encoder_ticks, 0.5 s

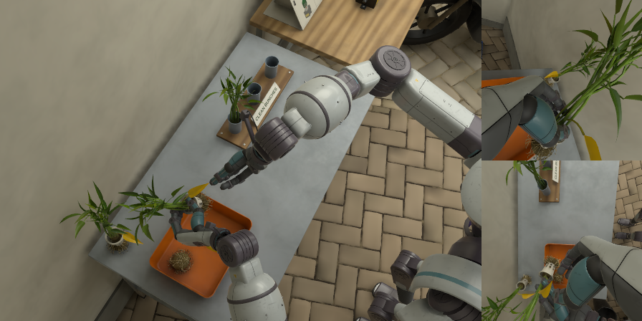R joints 130 8 -80 86 -94 82 13, 765 274 385, 44 75 -50, -10 -51 -86, 32, tips 21 31 153, 30 84 155, 6 84 154. L joints 65 57 -22 113 41 -68 141, 832 369 276, 76 -58 -29, -37 -75 55, 19, tips 21 -38 153, 34 -76 155, 9 -78 154. Torso joints 403. Base. Camera 426 689 1598, 24 -37 -90, -82 -57 2
3530,2138,1134,3023,980,2975,2198,32,21,31,153,30,84,155,6,84,154,2790,2702,1803,3339,2518,1272,3656,19,21,-38,153,34,-76,155,9,-78,154,403,0,0,2048

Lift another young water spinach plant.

3518,2121,1132,2992,963,2950,2188,32,21,31,153,30,85,154,6,84,154,2790,2701,1803,3339,2516,1271,3657,4,26,-68,141,31,-59,149,8,-64,148,403,0,0,2048
